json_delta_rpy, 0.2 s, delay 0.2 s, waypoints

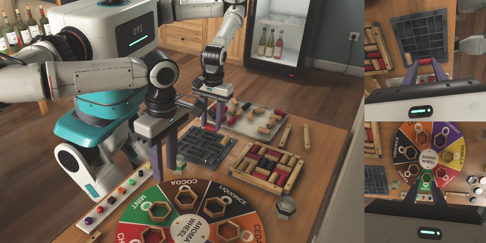R 400 -300 167, 0 0 -100, -17 -99 0, 40. L 368 83 57, 0 0 -100, -100 9 0, 44. Base. Camera 688 -774 668, -38 75 -55, 89 45 -1

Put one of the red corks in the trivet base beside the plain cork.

{"right": {"position": {"x": 0.4, "y": 0.5, "z": 0.6}}, "left": {"position": {"x": 0.0, "y": 0.0, "z": -6.0}, "rotation": {"roll": 0.1, "pitch": 0.2, "yaw": 0.0}, "grip": 0.28}, "base": {"forward": 0.0, "left": -0.1, "turn_left": 0.0}}
